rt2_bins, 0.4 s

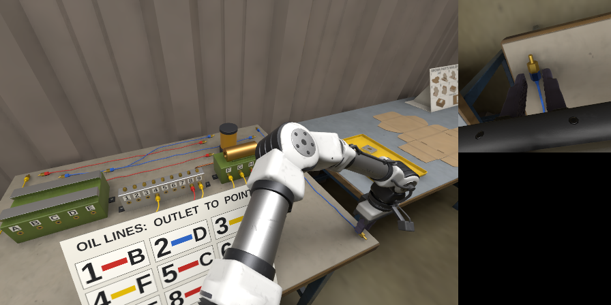R 444 -571 36, -1 1 -100, -1 100 1, 23. Base. Camera 251 -32 630, 74 -30 -61, -37 -93 0

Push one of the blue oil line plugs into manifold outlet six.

0 128 128 114 128 128 127 202 128 128 128
